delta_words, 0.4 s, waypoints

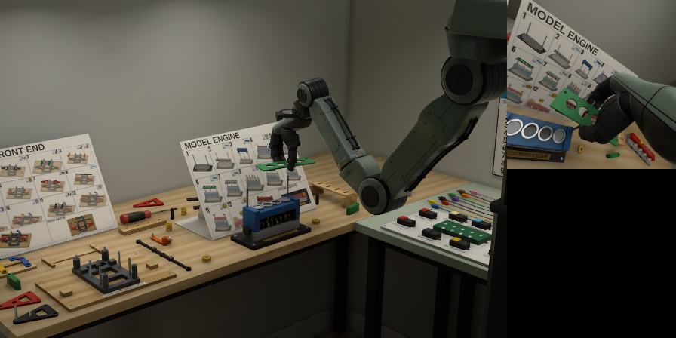R 92 625 2134, 0 100 2, -42 -2 91, 52, tips 20 20 149, 31 91 150, 9 91 149, -13 51 67. Base. Camera 1648, 0 29 96, 100 0 0

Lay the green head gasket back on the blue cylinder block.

R left 68 down 5 near 48 ccw 15 close 14t501510499i499495500m500495499r500500500 B500500500
